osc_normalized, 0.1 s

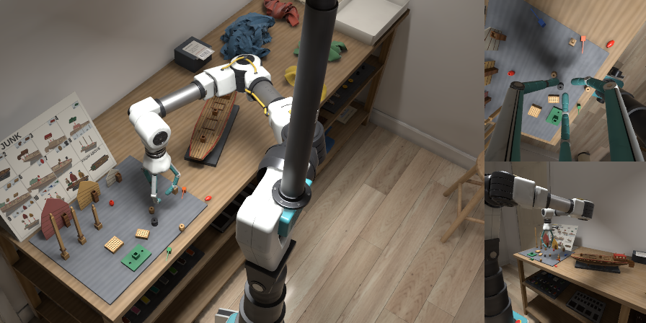R 433 -116 120, 0 0 -100, -98 19 0, 30, tips 0 -22 200, 18 10 199, -19 11 199. Base. Camera -233 734 1524, 27 -59 -76, -89 -46 5

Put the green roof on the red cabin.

[-0.022, 0.169, -0.031, 0.001, 0.001, 0.008, 0.65, 0.000, 0.000, 0.000, 0.000, 0.000, 0.000, 0.000, 0.000, 0.000, 0.000, 0.000, 0.000]
